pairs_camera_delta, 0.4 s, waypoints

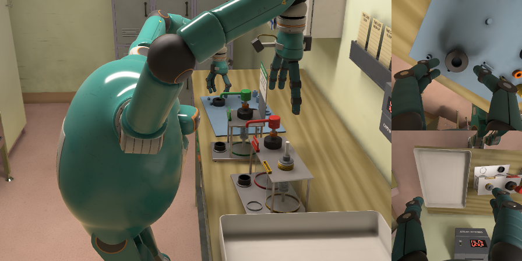R 202 -80 1136, 0 90 43, -13 -43 89, 126, tips 0 -75 146, 12 74 147, -12 74 147. L 101 -168 2206, 2 90 43, 65 32 -69, 64, tips 0 41 146, 12 -40 146, -12 -40 146. Base. Camera 868, 0 -90 -43

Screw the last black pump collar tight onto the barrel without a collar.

R: position x=+0 y=+0 z=+0 rotation rx=+0.0 ry=+0.0 rz=+0.1 | L: position x=+0 y=+22 z=+9 rotation rx=-0.5 ry=-0.5 rz=-0.1 grip=+1 thumb thumb_x=+0 thumb_y=+1 thumb_z=+0 index index_x=+0 index_y=+0 index_z=+0 middle middle_x=+0 middle_y=+0 middle_z=+0 | base forward=+0 left=+0 turn_left=+0.0
